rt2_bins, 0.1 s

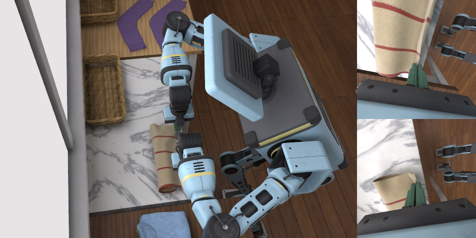R 408 -74 56, -1 -1 -100, -100 -2 1, 2. L 405 128 56, 0 1 -100, -100 -2 0, 2. Base. Camera 590 803 1389, -12 -56 -82, -99 14 4

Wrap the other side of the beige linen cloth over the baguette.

0 128 128 128 128 128 128 254 128 128 127 128 128 128 243 128 128 128
